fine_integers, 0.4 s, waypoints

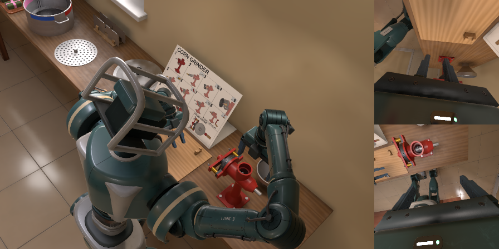R 340 -241 1208, 0 0 -100, 0 -100 0, 110. L 366 118 916, -5 -63 -78, 99 -13 5, 33. Base. Camera -320 -521 2154, 48 43 -76, 74 -66 10
34028,-24069,120832,-31416,18,-11,11000,36604,11823,91601,19590,16829,-6499,3251,0,0,0

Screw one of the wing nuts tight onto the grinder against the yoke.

34023,-24070,120840,-31417,18,-15,11000,32276,19146,88149,23493,18799,-2057,3251,-7,-4,0
